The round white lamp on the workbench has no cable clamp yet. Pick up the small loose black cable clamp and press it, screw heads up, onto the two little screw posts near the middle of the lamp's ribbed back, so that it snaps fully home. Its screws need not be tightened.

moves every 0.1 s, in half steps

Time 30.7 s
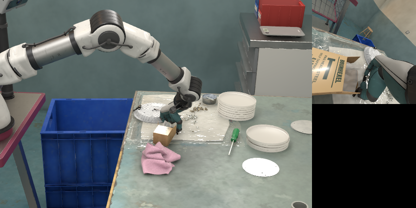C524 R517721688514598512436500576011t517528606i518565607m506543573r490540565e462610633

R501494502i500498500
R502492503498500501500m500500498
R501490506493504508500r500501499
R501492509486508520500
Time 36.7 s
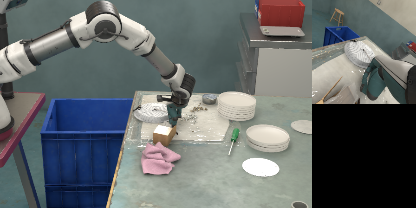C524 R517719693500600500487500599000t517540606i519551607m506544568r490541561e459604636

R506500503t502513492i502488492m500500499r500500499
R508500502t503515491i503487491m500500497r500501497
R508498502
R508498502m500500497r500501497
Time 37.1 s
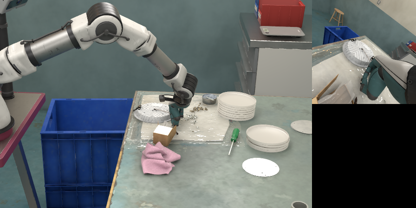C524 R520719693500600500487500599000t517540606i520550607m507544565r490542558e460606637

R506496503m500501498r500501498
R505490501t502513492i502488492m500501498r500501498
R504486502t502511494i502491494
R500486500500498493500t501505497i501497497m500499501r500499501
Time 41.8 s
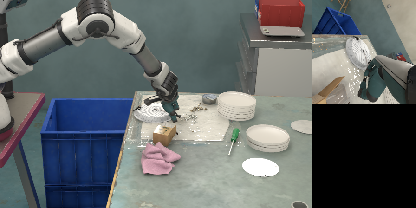C524 R519712694536593507481500598009t517529606i518563608m507544567r490541560e455597620

R488466519496472509500e490480554
R482460524494462513500
R477462532491456512500
R476474530489452513500
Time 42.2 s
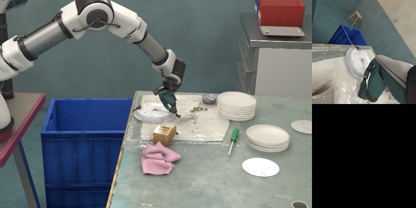C524 R515705699526596511454502589009t517529606i518563608m507544567r490541560e454594631

R473482534487450514500
R473490534485452513500
R471494538484452512500
R471498538485452511500
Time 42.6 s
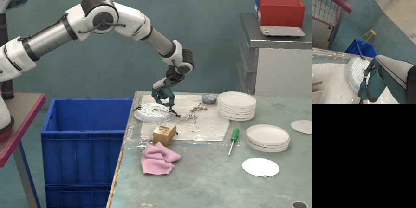C524 R509704706514599508427505568009t517529606i518563608m507544567r490541560e456599643

R469502539484452509500
R470506540483452507500m500500501
R473508537485456506500
R475514533487462505500
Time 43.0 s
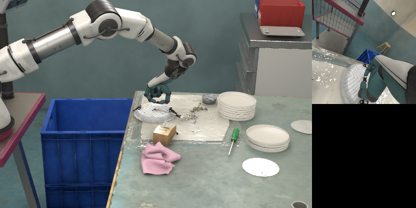C524 R503706713507600501408506539009t517529606i518563608m507544568r490541560e457608656

R480520525490470503500
R483524519492478502500
R488520511494484501500
R492512507
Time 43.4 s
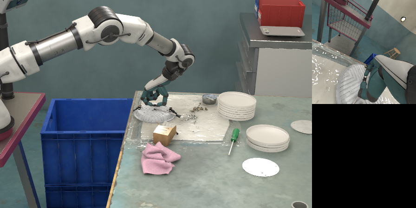C524 R501711717505600497403506525009t517529606i518563608m507544568r490541560e457615664

R495504503498496501500
hold
R498498501
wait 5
R499496498
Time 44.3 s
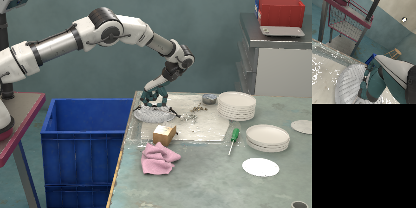C524 R500711717505600496403505524009t517529606i518563608m507544568r490541560e458616665

hold
hold
hold
R497500499501500497500
R497504499
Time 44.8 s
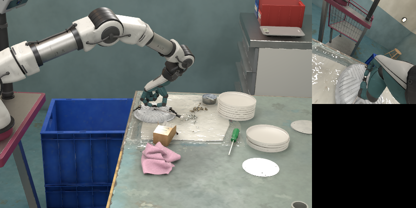C524 R501711717505600496403506524009t517529606i518563608m507544568r490541560e457616665

R497508499500502496500e497498506
R497510499
R497508499501502497500
R499506498
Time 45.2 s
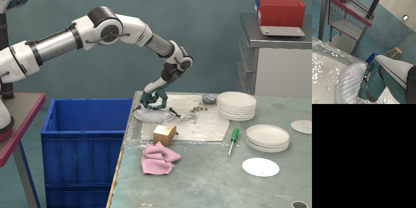C524 R500714717507600496404508525009t517529606i518563608m507544568r490541560e457616666

R500502500
R498502501
hold
R497498499
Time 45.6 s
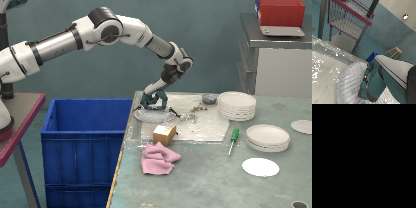C524 R501715717507600497404508526009t517529606i518563608m507544568r490541560e457616666

hold
hold
R497498499498502501500
R497498499499504503500
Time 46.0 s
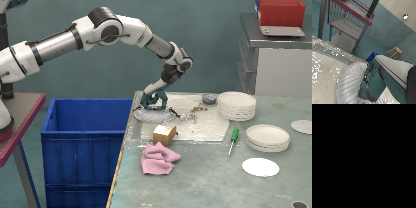C524 R500715717507600496404508526009t517529606i518563608m507544568r490541560e457616666

R496498500499500503500
R496498500500496500500
R497498499498492501500
R499498498496492500500
